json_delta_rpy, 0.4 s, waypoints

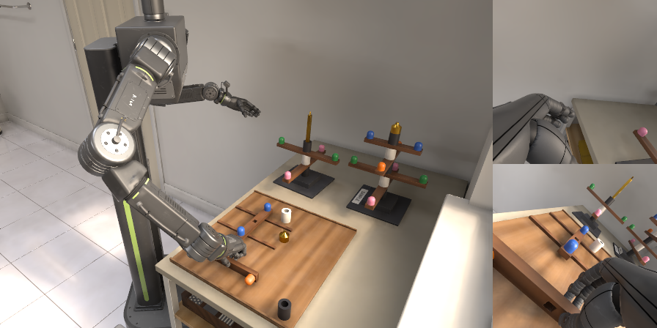R 256 -438 37, 8 11 -99, 61 78 14, 11, tips 13 26 105, 20 49 105, 5 49 106, -8 33 55, -18 33 50. L 369 258 201, 61 -61 -51, -63 -76 15, 81, tips 13 10 103, 18 -89 104, 3 -90 105, -11 -90 102, -24 -88 86. Base. Camera 257 -1151 742, 5 87 -49, 100 -6 -1

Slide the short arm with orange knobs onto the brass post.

{"right": {"position": {"x": 3.4, "y": 4.4, "z": 0.8}, "rotation": {"roll": -7.9, "pitch": 5.9, "yaw": -0.4}, "grip": 0.00, "thumb": {"thumb_x": 1.0, "thumb_y": 18.0, "thumb_z": -6.0}, "index": {"index_x": -1.9, "index_y": -8.1, "index_z": -3.2}, "middle": {"middle_x": 0.0, "middle_y": -8.8, "middle_z": -3.9}, "ring": {"ring_x": 0.0, "ring_y": 0.0, "ring_z": -4.0}, "little": {"little_x": 1.6, "little_y": 0.0, "little_z": -3.2}}, "left": {"position": {"x": 0.0, "y": -0.1, "z": 0.1}}}
